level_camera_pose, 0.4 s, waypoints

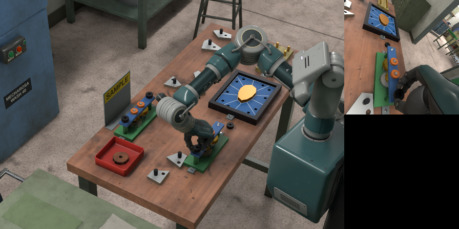R 119 1258 1320, 0 100 -2, 88 0 48, 17, tips 14 31 124, 24 63 125, 6 64 125, -10 43 56, -22 42 51. Base. Camera 1347, 2 65 76, 100 -3 0
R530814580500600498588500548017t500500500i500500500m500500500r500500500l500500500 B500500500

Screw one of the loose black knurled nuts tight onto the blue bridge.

R530815580500600498590499457003t503520493i498490497m500492497
